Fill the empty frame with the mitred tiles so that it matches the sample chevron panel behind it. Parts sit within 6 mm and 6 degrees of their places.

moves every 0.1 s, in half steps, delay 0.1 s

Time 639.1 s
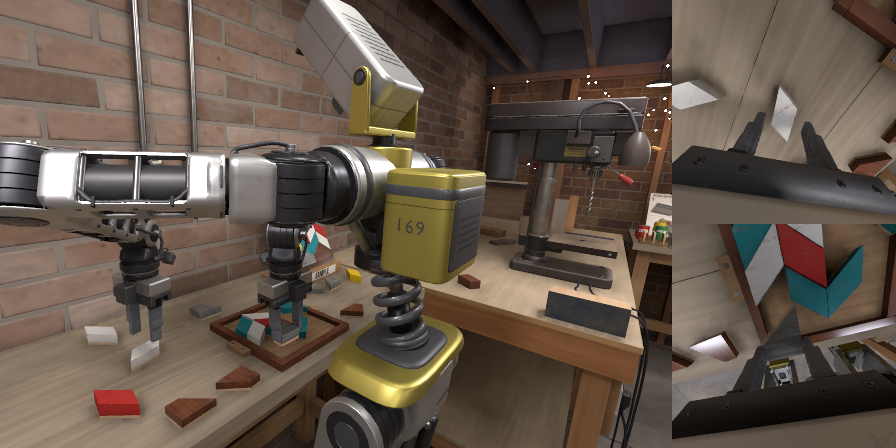C512 R473597415503600504562495579049e485536484 L401599410501600500591499459051e408515345

R500510502 L500506500
R500520502 L500512502500500502500
R500520502 L502516502
R500514502 L500518502
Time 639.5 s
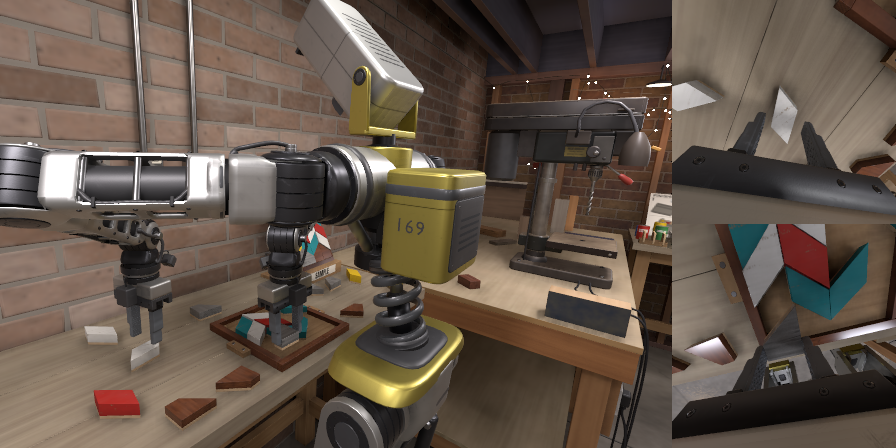C512 R474600416504600504561495579049e486537484 L401601411500600500591500459051e408516346

R498514502 L500520500
R498516502 L500518500
R500520500 L500514500
R502522498 L500508500
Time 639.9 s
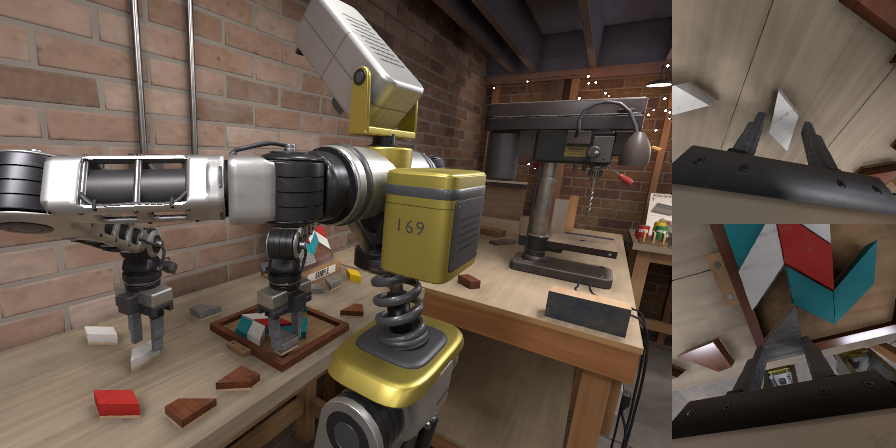C512 R473603416503600504562495579049e486538484 L401605411500600500591500459051e408517347

R502516498500498502500 L500506500
R500508498
R500502498500500500500
hold
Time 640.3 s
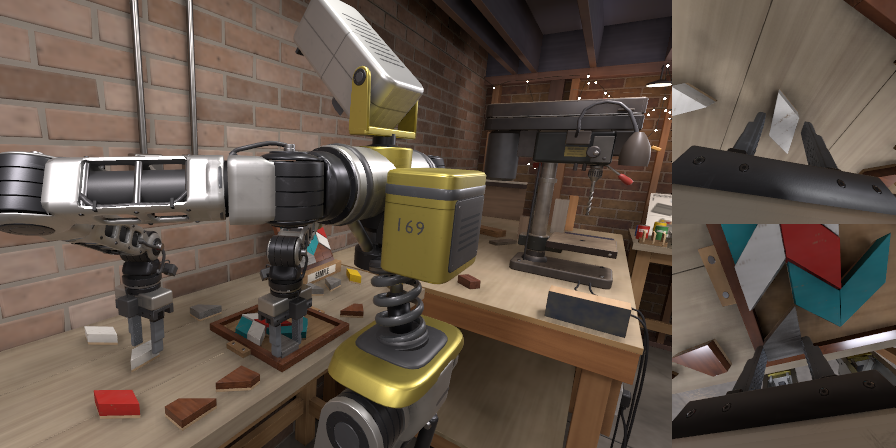C512 R474606415503600504561495579049e486540483 L401606411500600500591500459051e408518347

hold
R500500500500500500510 L500500500500500500478
R500500500500500500504
hold
hold
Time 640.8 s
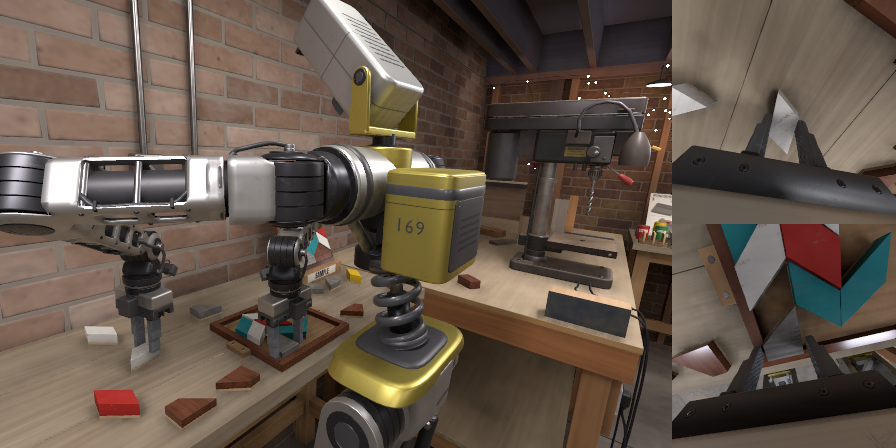C512 R474606415503600504561495579054e486540483 L401606411500600500591500459033e408518347

R500498500 L500498500
R500492500 L500486500500500500495
R500482500 L500470500
R502474504 L502454502
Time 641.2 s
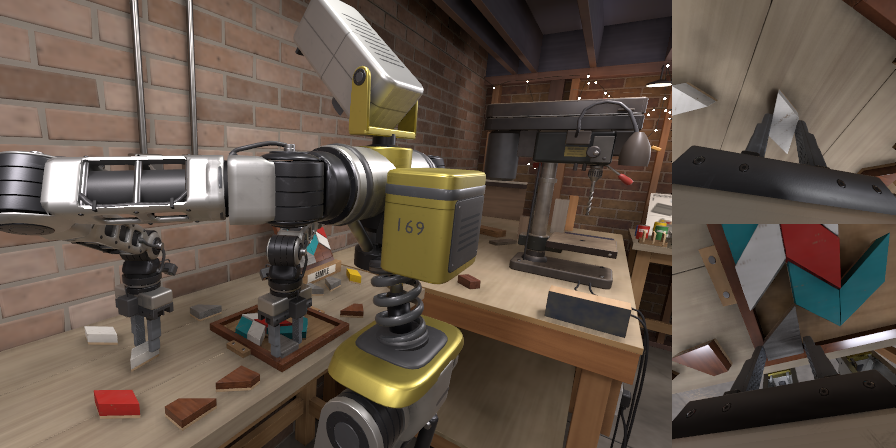C512 R473605415503600504561495579053e486539483 L401604411500600500591500459033e408516346

R502470512500498500514 L504448508500498500500
R507474532500492500500 L517458525500494500500
R514480555500486500500 L532472545500490498500
R517486581500480500500 L547480566500486500500
